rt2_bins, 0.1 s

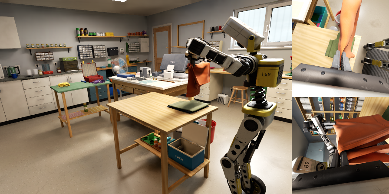R 440 -103 404, -38 90 -20, 26 -10 -96, 4. L 437 103 400, 23 -47 -85, -97 -1 -26, 6. Base. Camera -322 1343 549, 71 -65 -27, -69 -72 -5

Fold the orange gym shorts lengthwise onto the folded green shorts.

0 128 128 128 128 128 128 252 128 127 129 128 128 128 242 129 128 131
